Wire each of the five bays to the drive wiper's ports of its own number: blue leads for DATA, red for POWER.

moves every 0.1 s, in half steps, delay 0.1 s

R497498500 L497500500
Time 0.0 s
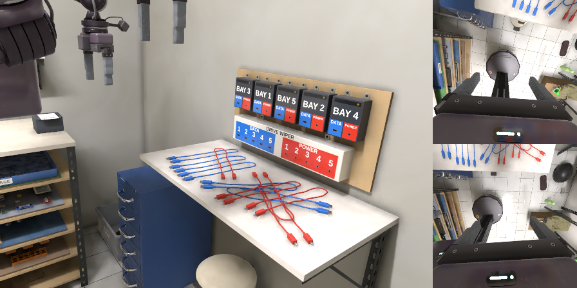C519 R471502422500600500569500428110e429439358 L416532479500600500569500428110e349434511

B503498499
B510492497
B519484494
L506500499 B528477492
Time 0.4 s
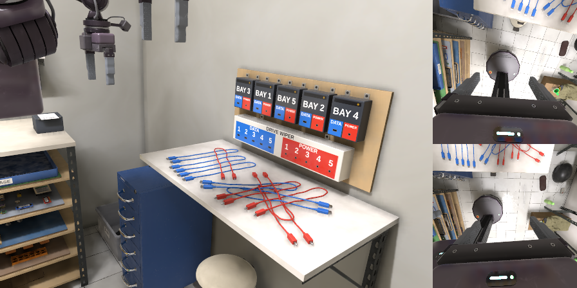C519 R473501421500600500569500427110e431439358 L419532479500600500569500427110e352434511

B536470489
B542465487
R504502498 B546462486
B548460485
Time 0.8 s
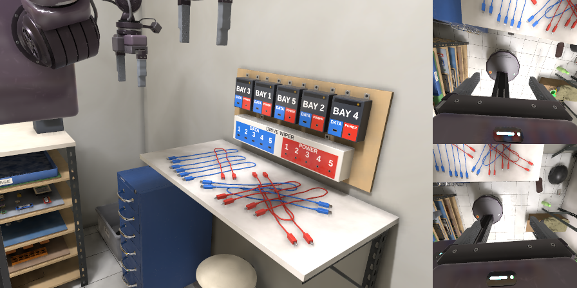C519 R492502419500600500566500425110e448439357 L440532478500600500566500425110e374434513

B548459485
B546461486
B543465487
B538469488
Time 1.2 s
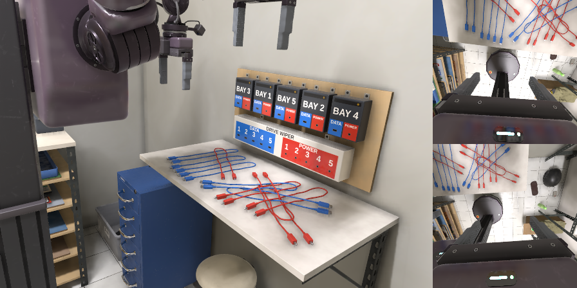C519 R523502414500600500563500422110e473439354 L474532476499600500563500422110e405434514

B531474490
B523481493
B514489496
hold
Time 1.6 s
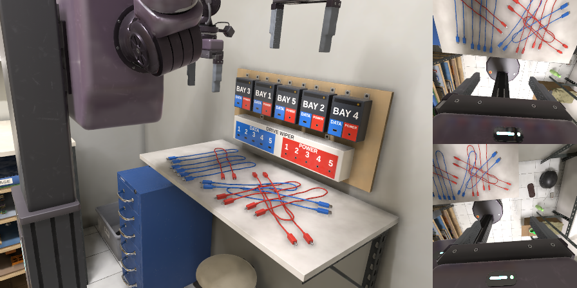C519 R539502411499600500560500420110e488439352 L492532474499600500560500420110e426434514

hold
hold
hold
hold
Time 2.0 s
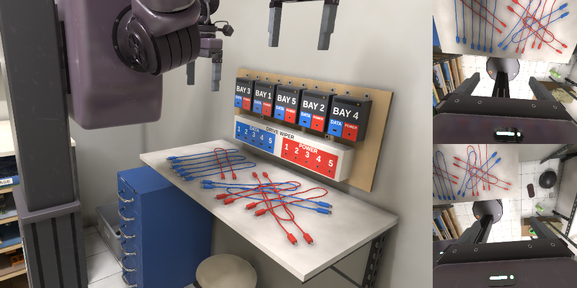C519 R538501411500600500560500420110e490439352 L490532474500600500560500420110e427434514

hold
hold
hold
hold
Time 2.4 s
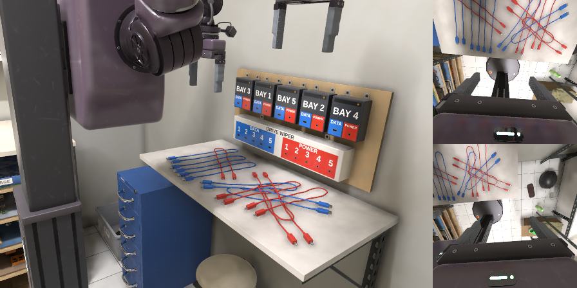C519 R540502411500600500560500420110e490439352 L492532474499600500560500420110e428434513

hold
R497498500 L497498500
R500490500e503488502 L500490500e504490498
R500474500e503474502 L500474500e503474500
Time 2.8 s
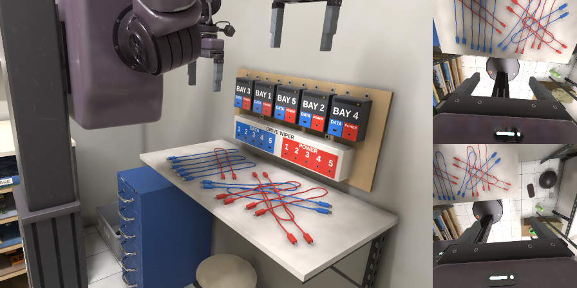C519 R539502411500600500560500420110e490439352 L491532474500600500560500420110e428434513

R497458500e502460504 L497460500e500462500
R494448501e498454506 L494450501e497458500
R493448499e497454508 L494448501e497458500
R494456501e502458504 L494456501e501460498
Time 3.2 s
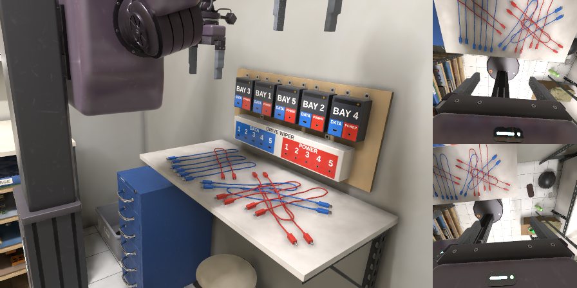C519 R539493411500600500560500420110e489432353 L492524474500600500560500420110e428426513

R497460500e503460502 L497460500e504460498
R497460500e503458502 L500460500e503460500
R497458500e503458502 L497460500e503460500
R496464502e506462499 L494464501e504460501
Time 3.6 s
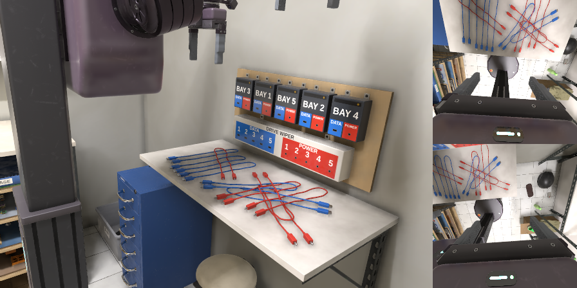C519 R539484411500600500560500420110e489422353 L492514474500600500560500420110e427417513

R494476501e509468495 L494476501e509466502
Re508484496 L497490500
hold
hold
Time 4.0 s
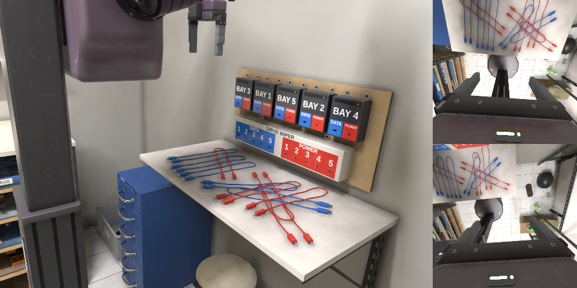C519 R539479411500600500560500420110e490416352 L491509474500600500560500420110e428410513

R497496500
hold
R498498499503500500460 L493498502500498500500
R509504495510498500460e497512485 L494502505501490498500
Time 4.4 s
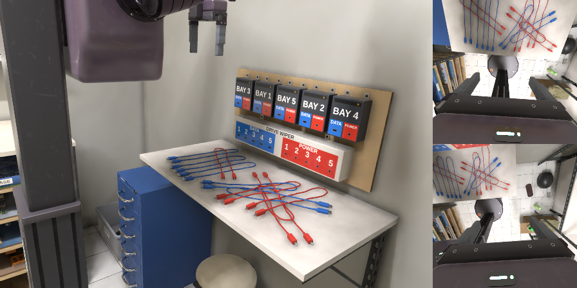C519 R539479411500600500560500420110e490416352 L492509474500600500560500420110e428411513

R524512488522496502460e497526465 L494506511502478497500
R543526480534494501500e513558437 L492508519502464497500
R558542477544494502460e518576425 L489512527502454497500
R564558479547494501460e518584431 L491514531505448496500
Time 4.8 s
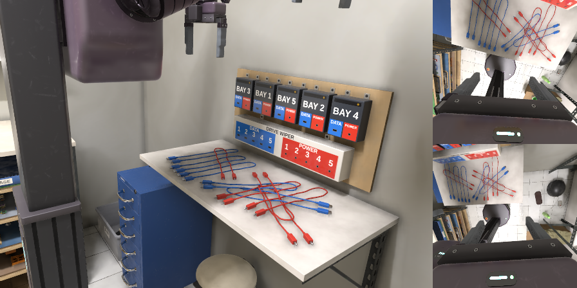C519 R547484407498598521563517424084e491423344 L490511477501600502576500435110e428411515

R563568491546492500460e527588440 L490514533507446498500
R556578506541494499460e534586456 L487516536507444498500
R547584518534494499460 L487516536507444498500
R538586529528494499460 L487514536507444498500
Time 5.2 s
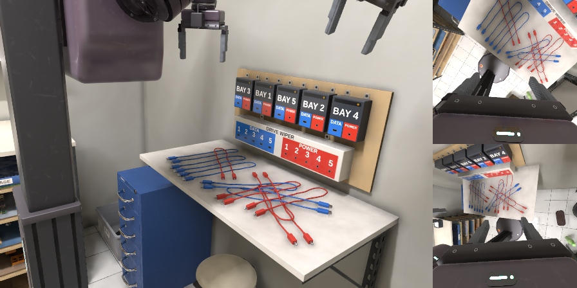C519 R561500406495586552566542437070e496442330 L489514484501600507596501472110e428413519

R532588537526494500500 L486514535507444498500
R524590544521494499470 L487516533507446501500
R518588549517494498500 L487514533507446501500
R513586555514494498500 L488514531507444501500e513506503
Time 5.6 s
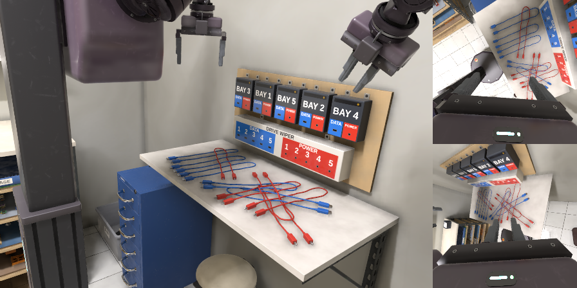C519 R568520415492575566569552450024e505455328 L487518492498599512599501514110e429415521

R505584562512494497500 L487514533506444502500e516506502
R499582567510492497500 L489514534506444502500e518510506
R495578569508492496500 L489516534506444502500
R488578571506492495500 L487516533506446505500
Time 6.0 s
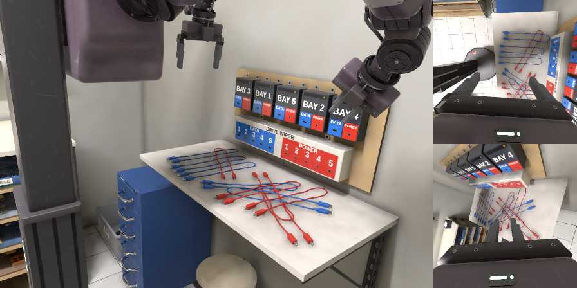C519 R570539429488569572573555459024e517466331 L485521499490598514584500555110e432417523

R485574575505490494500 L487514533506446505500
R481572577502488494500 L487514533505444504500
R477570576501488493500 L488516531504444505500
R474566576500488490500 L487516533502446507500
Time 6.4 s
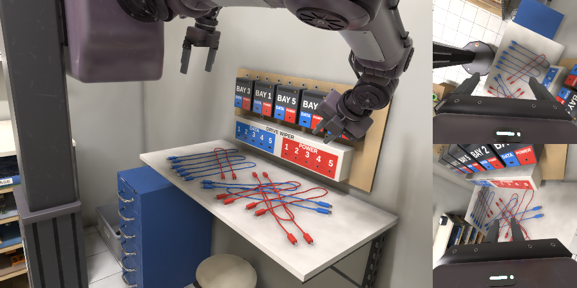C519 R567556446485567573578554467024e528482339 L483525507481597512553500585110e434421527

R470566578500486490500 L487514533502446507500
R467564578499484489500 L487514533502444507500e505520519
R466562580497484488500 L487514533502444507500e502520520
R466560580497484485500 L490516533501446506500e499524524
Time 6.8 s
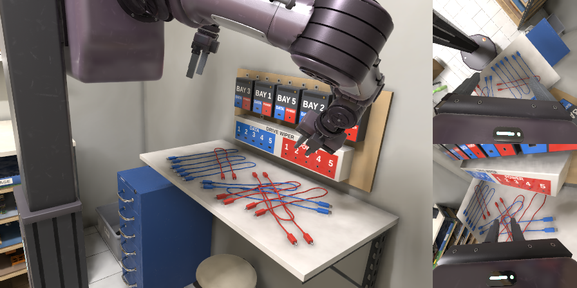C519 R561571463482568571585547476024e535497351 L481529514472596503513501599110e436426532

R463560580496482482500 L490516533501446506500
R463558580496478479500 L487514533499444507500
R464558579496476476500 L487514533498444506500
R468558581494476472500e513532594 L487516533498446506500
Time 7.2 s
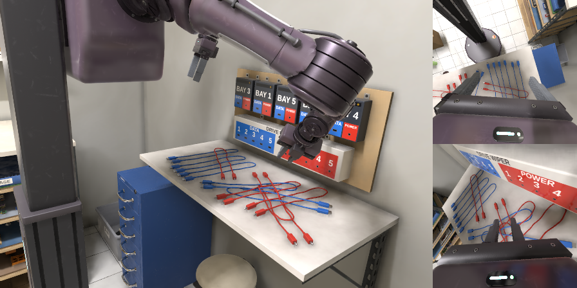C519 R554585481481573566593534489024e539510367 L480532521468594490470500595110e434431538

R470554581493474469500 L487516533498446506500
R479548580494472465500 L488514531496444505500
R485542569496474466500 L488514531495444504500
R490528548497480475500 L488516531495446504500
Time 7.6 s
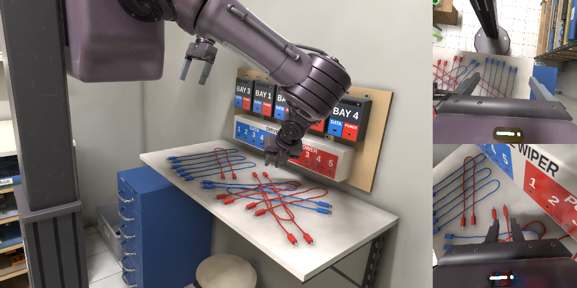C519 R548597499486580559599511509024e541516387 L478536529472593474433500574110e428438546

R494516528498488483500 L488514531496446505500
R499506512 L490514530495446504500e464530520
R499500502500498497500 L491514528495444504500e458530518
R500498497501500498500 L491514528493444502500e452534519
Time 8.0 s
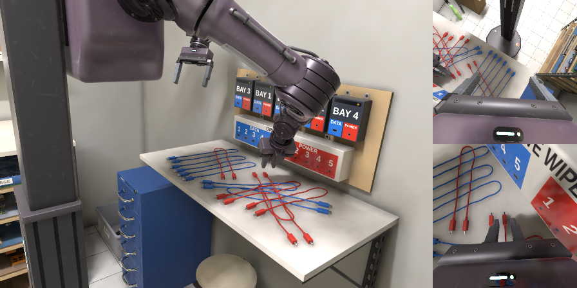C519 R547601505490582556599501517024e541517396 L476539536481591462411500545110e418445552

L490514530494446501500e448542518
L490516530494446501500e441552517
L491514531494444501500
L491514531493444499500
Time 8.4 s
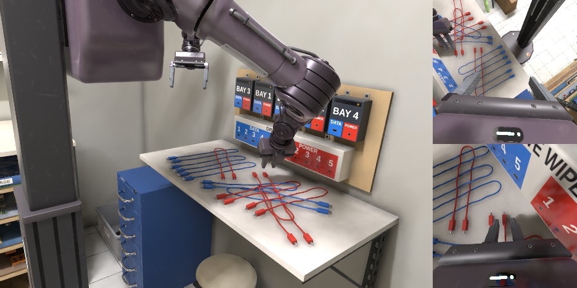C519 R548601505491582557599500517024e541518396 L474543543501588453400500498110e405455556

L491514528494446498500e436552501
L491514528494446498500
L490514530494444498500
L492514529495444496500
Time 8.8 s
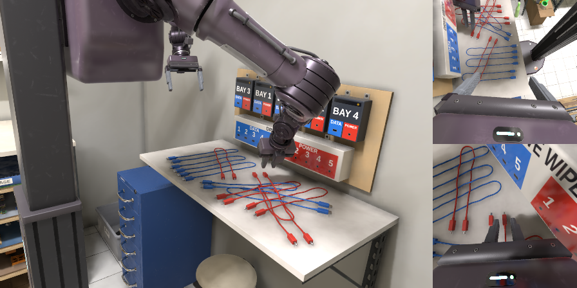C519 R547601505491582557599500517024e541518396 L472547551522585453410500456110e390466556

L491514528495444496500
L490514530496444495500
L492512527496452495500
L496506512497474498500
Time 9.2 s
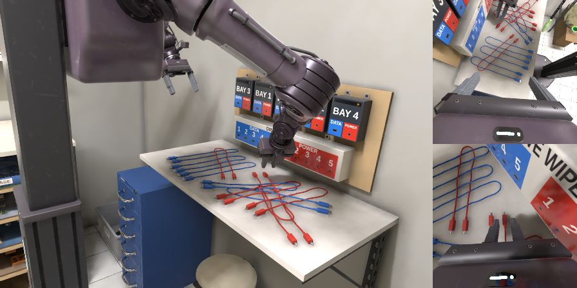C519 R548601505491582557599500517024e541518396 L470550557541583463433500426110e375475551

hold
hold
hold
hold
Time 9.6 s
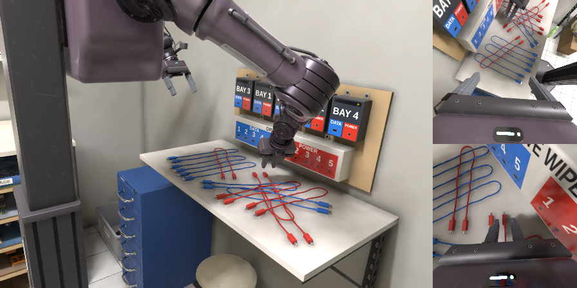C519 R548601505491582557599500517024e541518396 L470551559546582466442499419110e371476549

hold
R498496496 L496496495
R498496493 L498496493
L499496494
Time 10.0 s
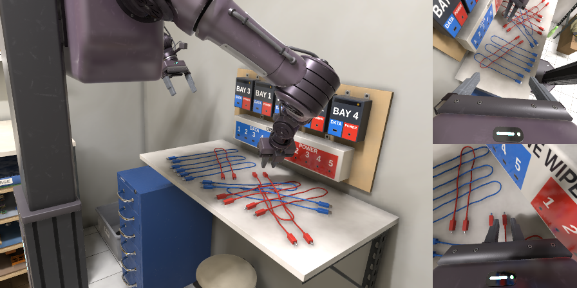C519 R547600505491582557599500517024e541518396 L469551559546582466442499419110e371476549

hold
hold
L494504511500476497500
L490512525499452494500
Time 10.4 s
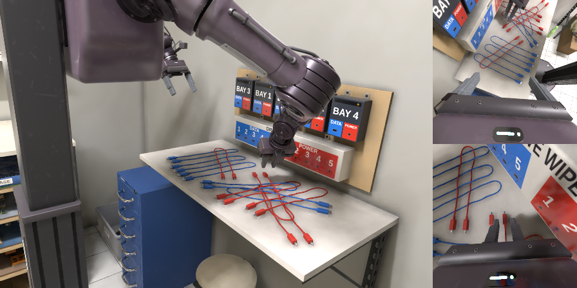C519 R547600505491582557599500517024e541518395 L470551559547582468444500417110e371477549

L488514529498446493500
L490512525498450493500
L494508518498462496500
R501500498 L497506510500476497500
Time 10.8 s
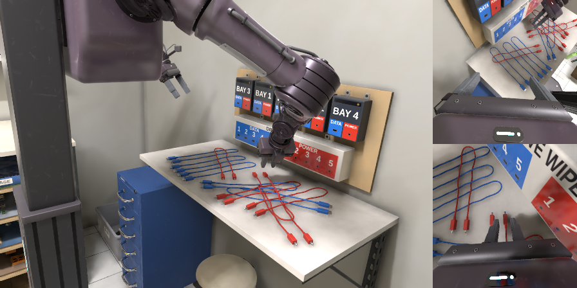C519 R547600505491582557599500517024e541518395 L467554566560579487479500402110e361482541

hold
L500500497500498500500
hold
hold
R498508499
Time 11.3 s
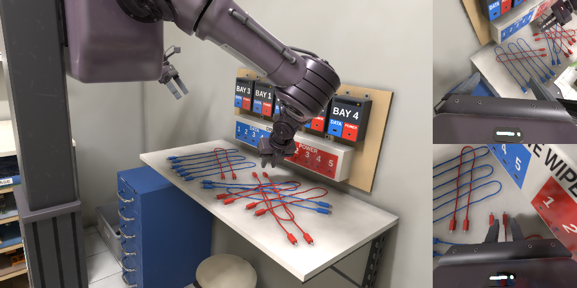C519 R547600505491582557599500517024e541518396 L467555567561579491486500401110e359483539

R498520503 L500496497
R495536509
R496544512497498500500
R498538509
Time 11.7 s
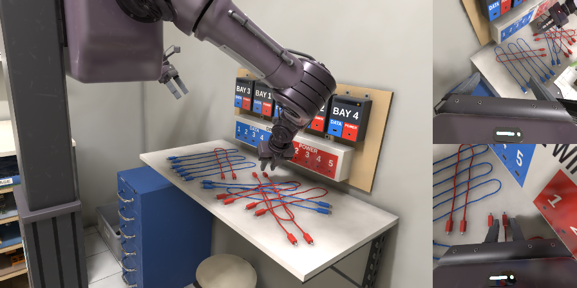C519 R547605506491582557599500517024e539519398 L467554567561579491486500401110e359483539

R499524504
R498514499
hold
hold
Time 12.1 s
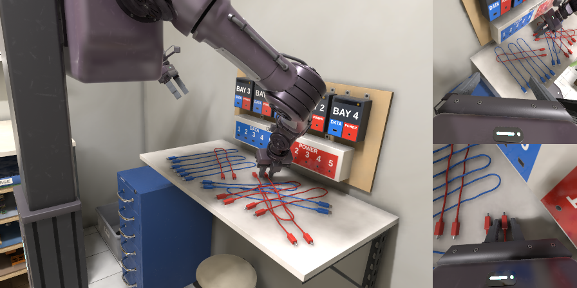C519 R547611508490582556598500517024e537521403 L467554567561579491486500401110e359483539

hold
R500504497500500500475
hold
hold
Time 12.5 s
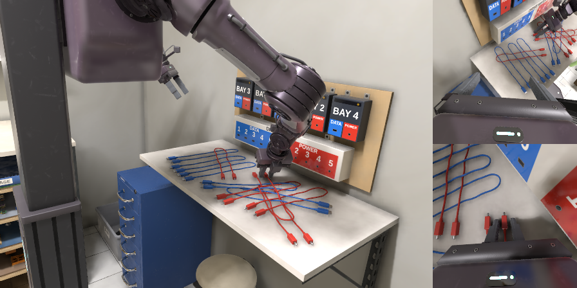C519 R547611508490582556598500517024e537521403 L467554567561579491486500401110e359483540

hold
R497504498
hold
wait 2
R495494496
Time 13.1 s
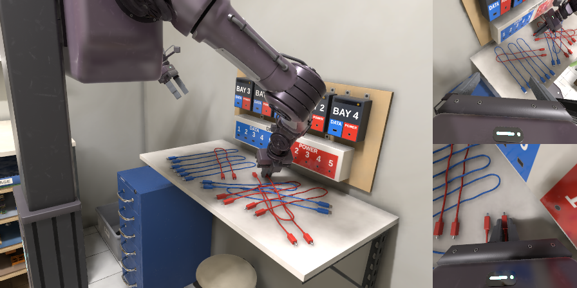C519 R547611508490582556599500517010e537522403 L467554567561579491486500401110e359483540

R491482493
R481472482500494500500
R467470467500488500500e513482470
R451480452500484500500
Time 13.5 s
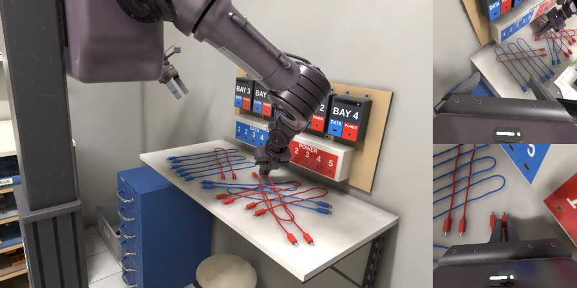C519 R544607506489583555598500520010e538521400 L467554567561579491486500401110e359483539

R440492443500482500500
R435500440500480500500
R433500440500478500500
R433500440500478500500
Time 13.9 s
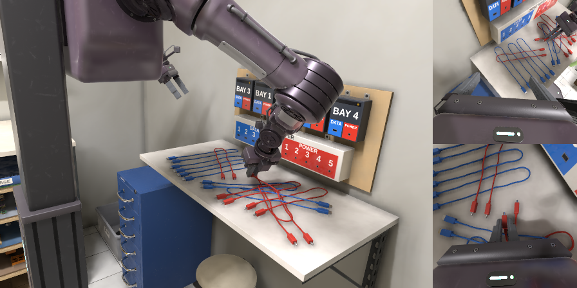C519 R531605494481583553594499534010e540518389 L467554567561579491486500401110e359483539

R437502441499480502500
R445508450500482503500
R455518460502486501500e499498484
R474522475500492500500e498502496
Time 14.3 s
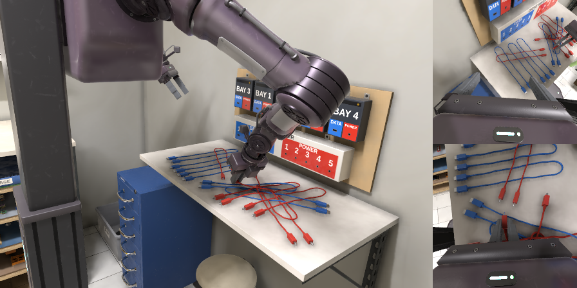C519 R517607483473583550588500547010e539518380 L467554567561579491486500401110e359482540

R490520487500496500500e498506503
R495512496
R498504496
hold
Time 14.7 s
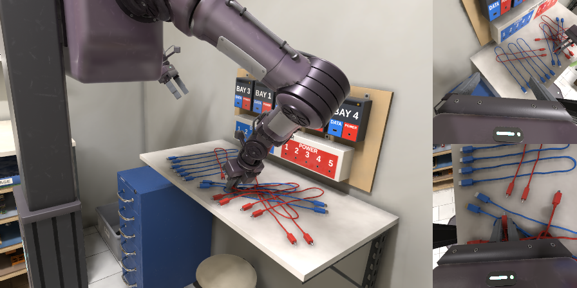C519 R515610481472582549587500550010e539518379 L467554567561579491486500401110e359483540

R498504496
R498504496499500502515
hold
R498504496498500499500
hold
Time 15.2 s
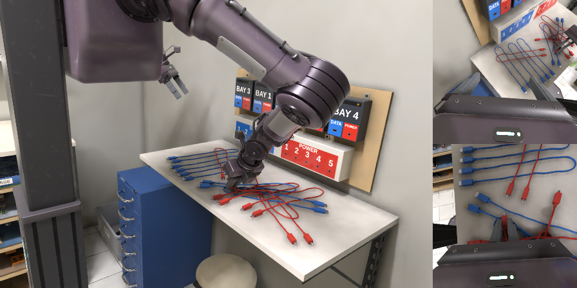C519 R515610481472582550587500550010e539518379 L467554567561579491486500401110e359483540

hold
hold
hold
hold
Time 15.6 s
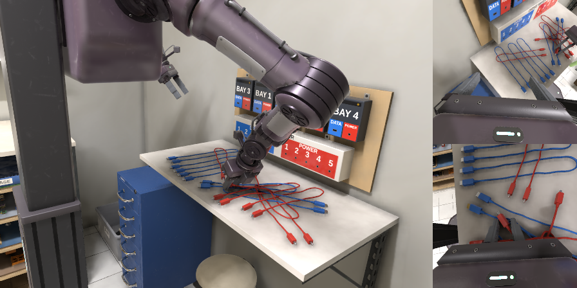C519 R514610480472582549587500550025e539518379 L467554567561579491486500401110e359483540

hold
R508488493
R513474490500502500500
R522460504500508500500 L500498497
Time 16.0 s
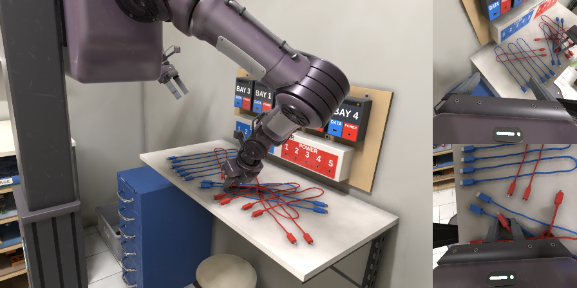C519 R515609480472583549587500550025e539518379 L467554567561579491486500401110e359483540

R534456521500518500500
R549468548498528499500
R560484572498538499500
R566494581498540499500
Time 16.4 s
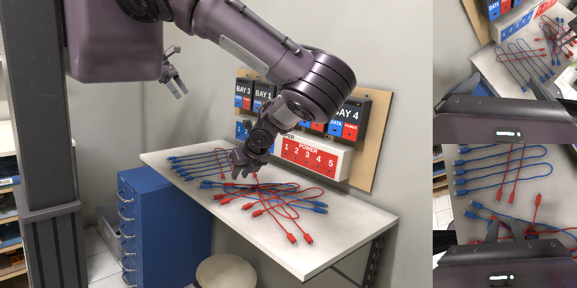C519 R521602483477583551591500541025e540516379 L467554567561579491486500401110e359483540

R561498575497538500500
R546498556498530499500
R528498532500518500500e499502534
R513498513500508500500
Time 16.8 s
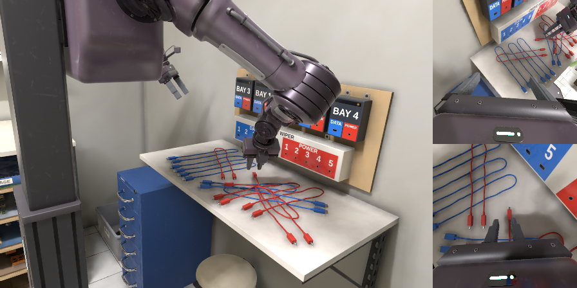C519 R535601501492584554599500514025e539520391 L467555567561579491486500401110e359483540

R506498502501504498500
hold
hold
R498498499500500500500
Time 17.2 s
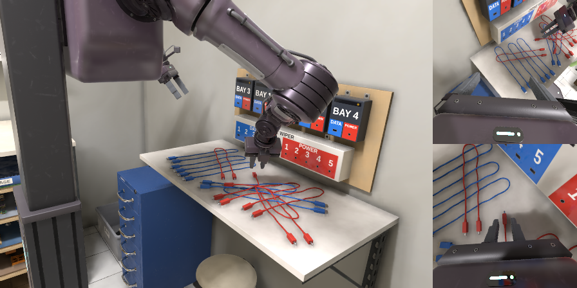C519 R538601504496584554600500507025e539519393 L467554567561579491486500401110e359483539

hold
R501500498
R500508500
R498518503
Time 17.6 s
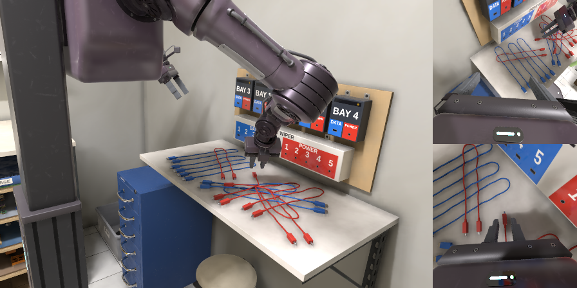C519 R538601504496584554600500507025e539519393 L467554567561579491486500401110e359483540

R497532508
R498540509
R497534508
R498524503
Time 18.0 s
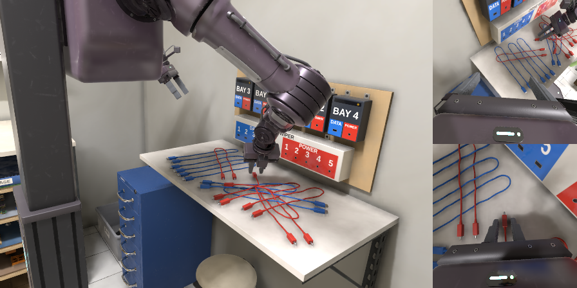C519 R537608506496584554600500507025e537522397 L467554567561579491486500401110e359483540

R498512499500500500500
hold
hold
hold
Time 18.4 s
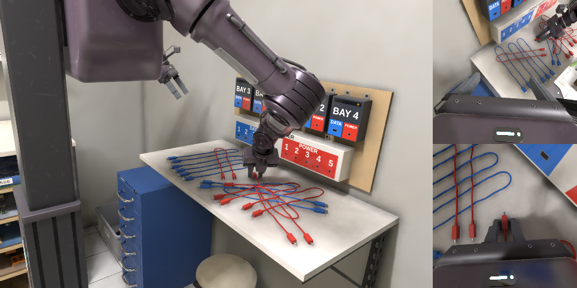C519 R537611507496584554600500507025e536523398 L467554567561579491486500401110e359483540

R500500497500500500474
hold
hold
hold
hold
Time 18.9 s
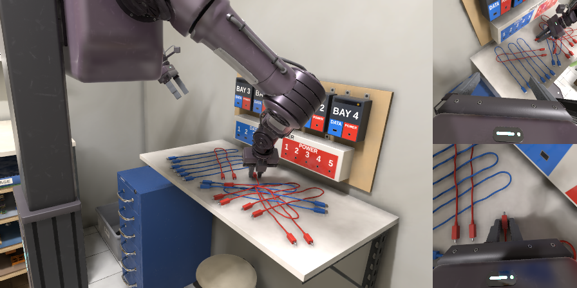C519 R537611507496584554600500507019e536523398 L467554567561579491486500401110e359483540

hold
hold
hold
R500486497500502500500
R501472496500504500500
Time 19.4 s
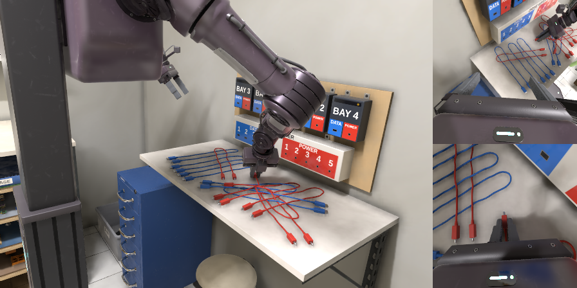C519 R537611506496584554600500507011e536523398 L467554567561579491486500401110e359483540

R509458489501514498500
R515452481503528500500
R521458473504542501500e502496461
R525468468506550499500e497500462
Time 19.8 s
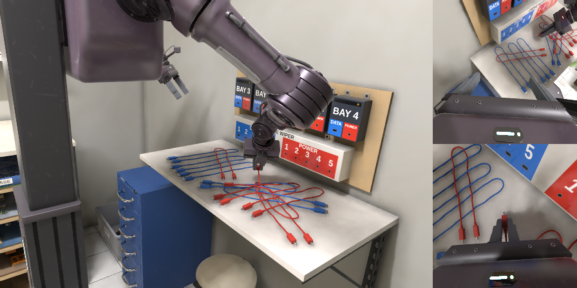C519 R539602504505583555600500491011e537522393 L467554567561579491486500401110e359483539

R526472467506554499500e491506465
R527474465504554498500e491508473
R529474466505556496500e490510480
R529474466505556496500
